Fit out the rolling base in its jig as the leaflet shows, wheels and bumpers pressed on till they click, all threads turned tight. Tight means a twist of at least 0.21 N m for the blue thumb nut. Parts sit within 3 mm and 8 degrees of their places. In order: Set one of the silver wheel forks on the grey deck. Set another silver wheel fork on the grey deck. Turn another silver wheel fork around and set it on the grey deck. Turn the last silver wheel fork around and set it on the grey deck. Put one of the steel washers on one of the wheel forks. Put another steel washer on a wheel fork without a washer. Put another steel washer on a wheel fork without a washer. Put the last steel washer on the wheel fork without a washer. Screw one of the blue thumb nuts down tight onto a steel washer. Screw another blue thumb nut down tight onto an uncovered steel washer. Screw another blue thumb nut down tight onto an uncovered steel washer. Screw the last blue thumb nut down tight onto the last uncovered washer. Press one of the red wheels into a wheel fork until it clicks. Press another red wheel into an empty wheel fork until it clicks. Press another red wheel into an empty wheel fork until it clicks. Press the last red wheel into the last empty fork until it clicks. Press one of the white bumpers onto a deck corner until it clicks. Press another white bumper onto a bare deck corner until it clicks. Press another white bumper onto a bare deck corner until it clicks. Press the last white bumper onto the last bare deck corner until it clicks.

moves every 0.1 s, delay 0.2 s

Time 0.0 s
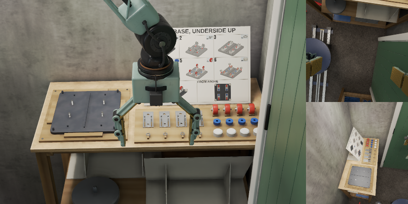C536 R491722513500600500600500499176e419546490

hold
B505500500
B517500500
B532500500
B542500500
B543500500
B534500500
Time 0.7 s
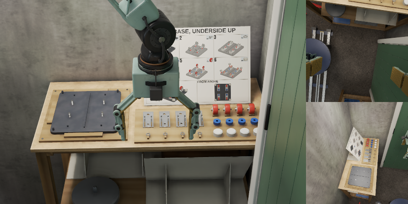C536 R491721522500600501600500499176e419546496

B517501500
hold
hold
hold
hold
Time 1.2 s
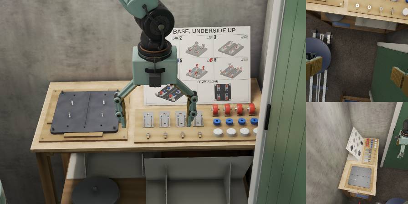C536 R491721533500600499600500499176e419546511

hold
hold
R499504513500500500460
R498509528500500500460
R497514541500500500460
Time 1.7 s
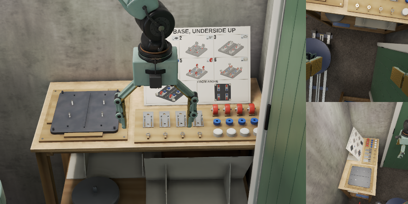C536 R491722533500600500600500499176e419546510

R496515547
R496516550
R497516551
R497516551
R496517551502500500460
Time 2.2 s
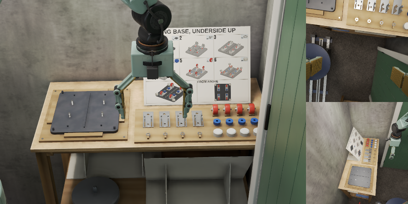C536 R489728553500600498600500499176e423551523

R496518551502500500460
R496518551502499500460
R497519551503499500460
R497520550503500499460
R497522548503500499460
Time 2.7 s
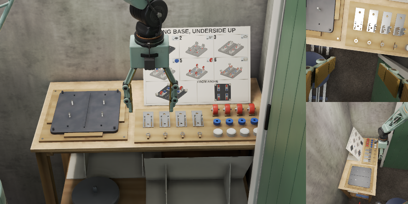C536 R487738582500600497600500499113e428559541

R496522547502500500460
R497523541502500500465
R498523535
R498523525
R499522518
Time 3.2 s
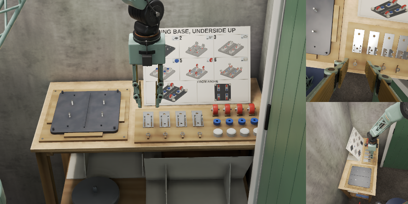C536 R484750605500600497600500499042e431570559

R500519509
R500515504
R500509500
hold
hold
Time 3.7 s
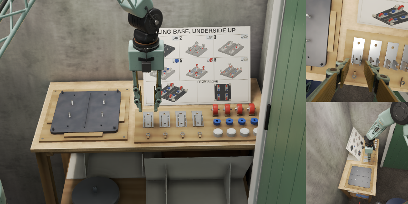C536 R484760612500600499600500499042e435578567

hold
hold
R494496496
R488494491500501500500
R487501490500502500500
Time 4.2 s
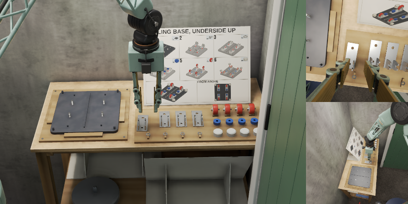C536 R484760612500600500600500499042e435578567

R492512493500502500500
R496517497
R498512498
R500506500
R500503500
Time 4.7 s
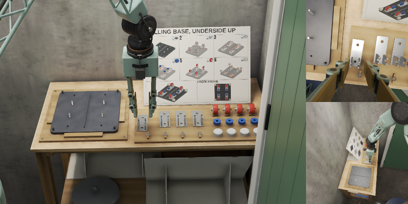C536 R479763608500600500600500497042e434577567

hold
hold
R497506497500501500500
R495513495
R496519496500501500500
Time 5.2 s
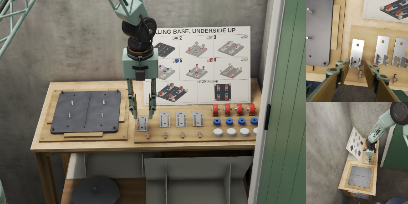C536 R479764608500600500600500497042e435578567

R498519498
R500516500
R501511500
R500506500
hold
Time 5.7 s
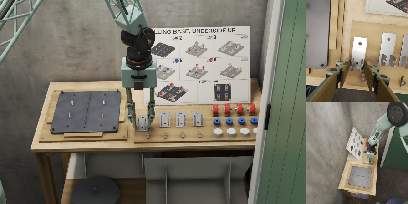C536 R478773607500600500600500495042e438583570

hold
R500500500500500500476
hold
hold
hold
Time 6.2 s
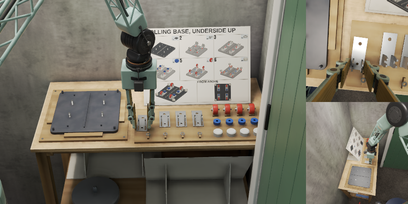C536 R478774607500600500600500495041e439584571

hold
hold
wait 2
R500488500
R499474500
R492460500
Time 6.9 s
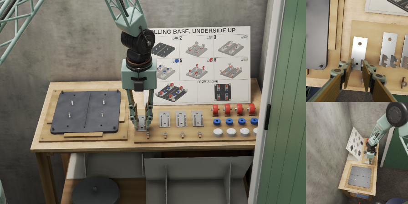C536 R478774607500600500600500495028e439584571

R483458501500499500500
R465471502
R450488503
R442500504499499501500
R440500502
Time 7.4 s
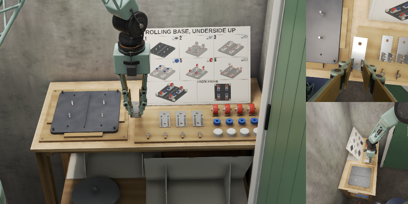C536 R470757607501600501600499496028e427571565

R441500502500499502500
R442500502
R441500502500499503500
R442500502
R446501503500499503500
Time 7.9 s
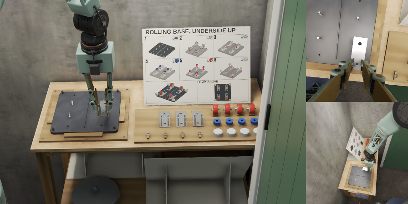C536 R440757608502600500600498497028e410564569

R452504502
R461508501499499502500
R470511501500499502500
R483515501
R494516500
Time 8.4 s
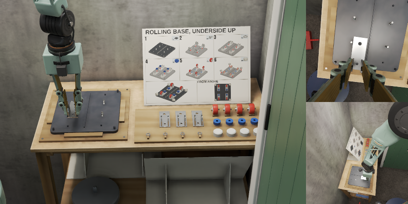C536 R414758608502600500600498499028e395562575

R499511500
R500503500
hold
hold
R500503500
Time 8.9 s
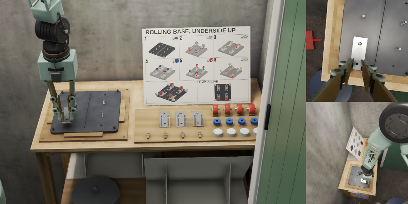C536 R409764609500600500600500499028e395565580

R500506500
R500508501
R500507501
R500507500
R500508500
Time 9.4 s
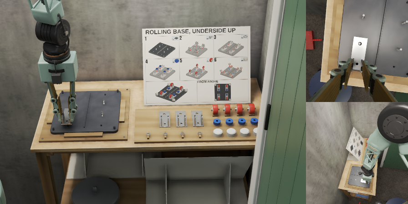C536 R409766609500600500600500499028e396567582

R500508500
R500507500
R500506500
R500506500
hold
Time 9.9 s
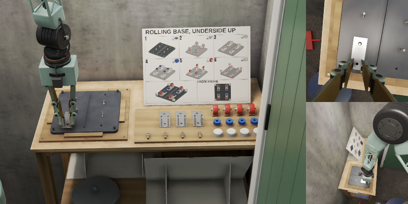C536 R409769609500600500600500499028e398570585

hold
R500501500500500500514
R500500500
hold
hold
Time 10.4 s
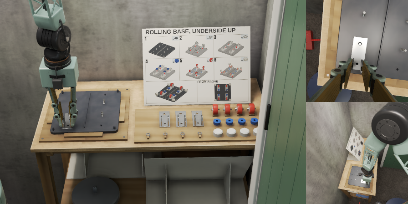C536 R409771609500600500600500499028e398571586

hold
hold
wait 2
R500486500
R503472500
R516466500
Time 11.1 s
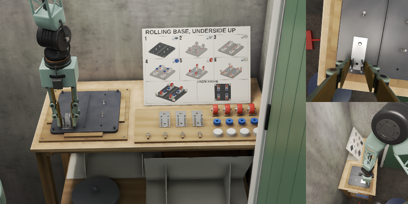C536 R409771609500600500600500499042e398571586

R532472501
R546483501
R552492501
R555500501
R555501501
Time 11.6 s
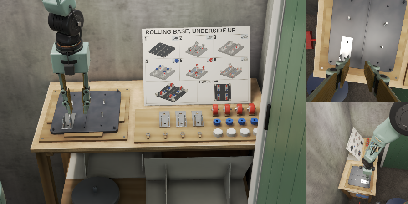C536 R423757609499600500600501499042e400562573

R555501500
R556502501
R556501501
R556500501
R555501500
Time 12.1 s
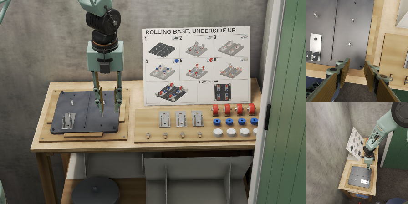C536 R452757610498600500600502499042e417567569

R555502500
R555501501
R554501501
R549502501
R543504500
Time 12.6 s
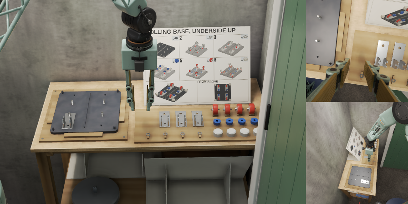C536 R480757611498600500600502499042e432574566

R535509501
R526513500
R514516500
R505514500
R501510500
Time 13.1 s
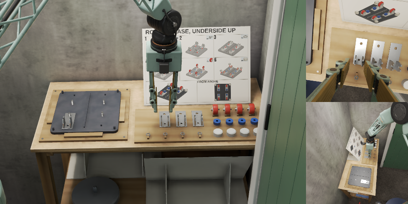C536 R499761612498600500600502499042e443583565

hold
hold
hold
R500508500
R500515500
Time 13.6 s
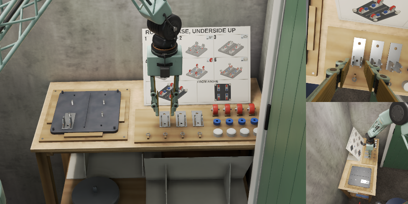C536 R499764612500600500600500499042e445585567

R500520500
R500518499
R500515500
R500511500
hold
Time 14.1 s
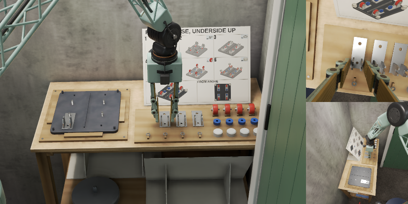C536 R499772612500600500600500499042e447590569

hold
hold
R500500500500500500476
hold
hold
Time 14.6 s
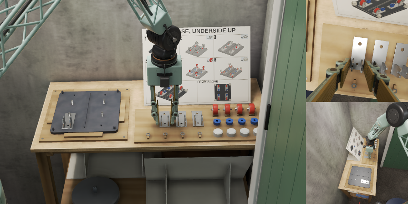C536 R499774612500600500600500499042e448591570

hold
hold
hold
hold
hold
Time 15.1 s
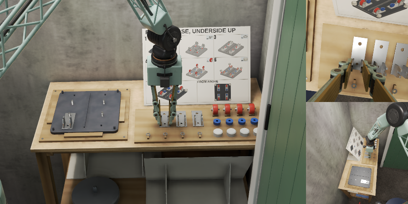C536 R499774612500600500600500499028e449591570

R500490500
R499478500
R495464500
R489460500
R473469499
R458483498
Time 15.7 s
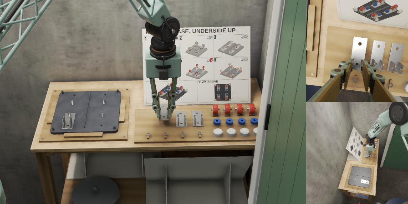C536 R498766612501600500600499499028e445586567

R449495499
R446498498
R446500498
R446500498
R447500497
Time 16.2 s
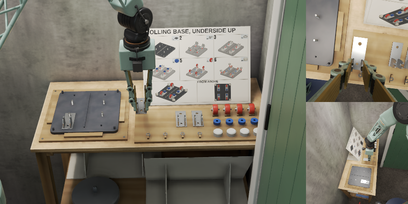C536 R478757611502600500600498499028e430573566

R449501498
R453502498
R459504498
R467507498
R476511499
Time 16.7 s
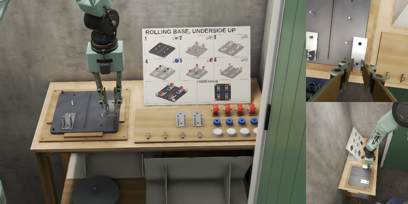C536 R449757609502600500600498499028e416567568

R487515500
R495515500
R500509500
hold
hold
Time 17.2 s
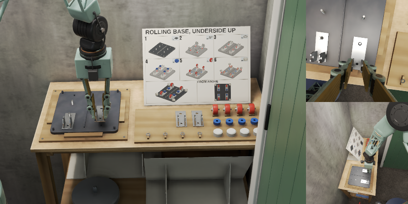C536 R440763608500600499600500499028e414569573

hold
R500503500
R500506500
R500508500
R500507500
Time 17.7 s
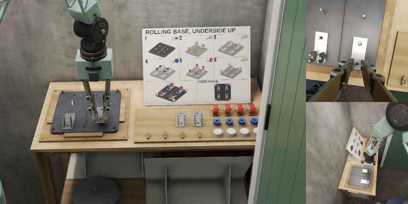C536 R440764608500600500600500499028e415570574

R500507500
R500508500
R500508500
R500507500
R500506500
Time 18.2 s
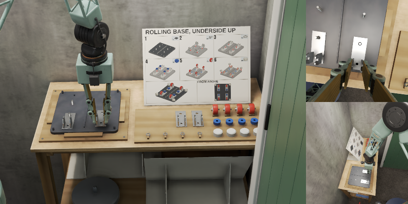C536 R440769608500600500600500499028e416573577

R500505500
R500503500
hold
hold
R500501500500500500514
hold
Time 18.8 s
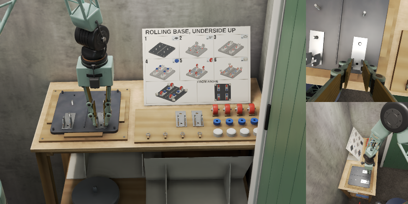C536 R440771608500600500600500499028e418574578

R500500500
hold
hold
hold
hold
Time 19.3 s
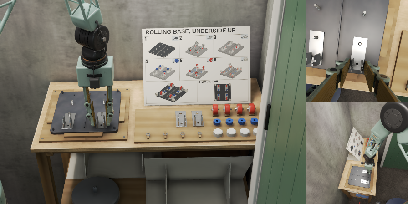C536 R440771608500600500600500499042e418574578

hold
R500485501
R503470501
R519464500
R538473501
R552486501
R556494501
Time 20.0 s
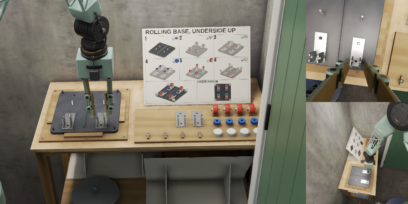C536 R443761609501600500600499499042e414568572

R560500501
R560501501500500499500
R559501501
R559501501
R559501502
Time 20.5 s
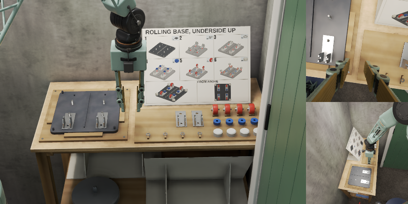C536 R471757610498600500600502500042e429572566

R558501501
R555502501
R548504501
R540508501
R531512500
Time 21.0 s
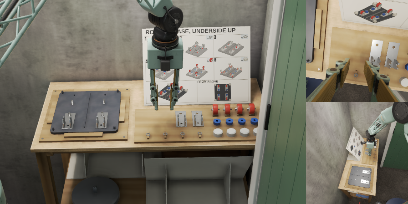C536 R501757611498600500600502499042e444582564

R518515500
R507516500
R500511500
hold
hold
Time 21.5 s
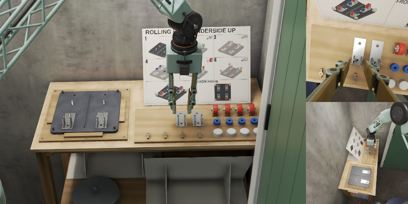C536 R515763612498600500600502499042e452591564

hold
R500501501
hold
hold
R501500500
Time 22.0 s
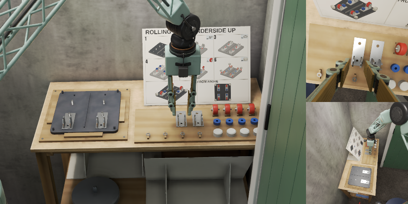C536 R514764612500600500600500499042e452591565

hold
hold
R500508500
R500515500
R501520500
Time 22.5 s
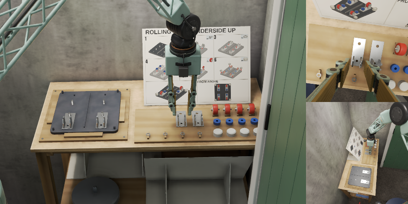C536 R515764612500600500600500499042e452591565

R500517500
R500515500
R500512500
hold
R500501500
